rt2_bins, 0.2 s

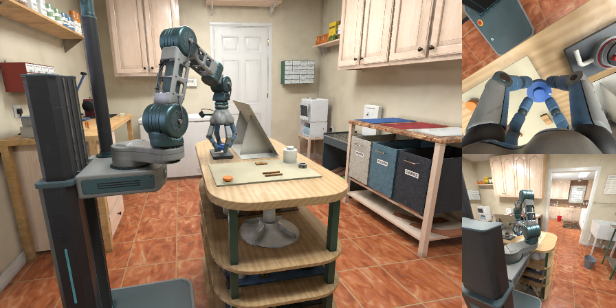R 425 151 95, 0 0 -100, 97 25 0, 43, tips 0 -30 157, 31 0 157, 0 32 157, -31 0 157. Base. Camera 216 -1032 356, 20 95 -25, 98 -21 -2

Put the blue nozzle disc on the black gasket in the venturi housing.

0 126 171 134 128 128 169 210 128 128 128 128 128 128 128 128 128 128 128 128 128 128 128
